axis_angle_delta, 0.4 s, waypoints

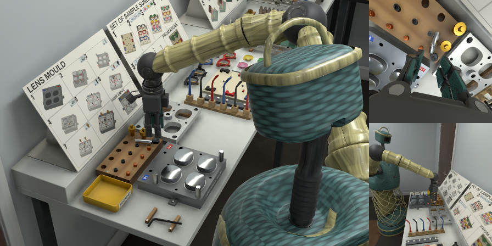R 854 -69 100, 0 0 -100, 83 -56 0, 41. Base. Camera -404 477 1115, 72 -37 -59, -47 -88 -1

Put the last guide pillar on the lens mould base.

position: 0.2 0.1 -0.7; rotation: 0.04 -0.67 -0.75 0.3
base: 0.0 0.0 0.0
